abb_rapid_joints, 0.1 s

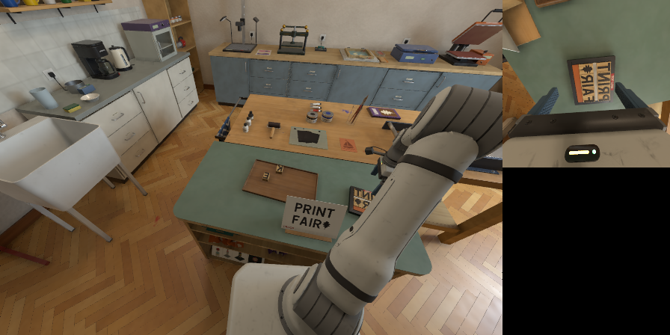R joints 38 34 97 0 49 72, 501 -349 182, 0 0 -100, 93 -35 0, 110. Torso joints 537. Base. Camera 4 154 769, 69 4 -73, 6 -100 0
MoveAbsJ [38.4,34.1,96.5,0.0,49.2,72.5], vmax, fine, tool0;
g_MoveTo 109.9;
Set_torso [537.5];
Set_base [0.0,0.0,0.0];

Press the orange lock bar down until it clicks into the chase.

Stop;
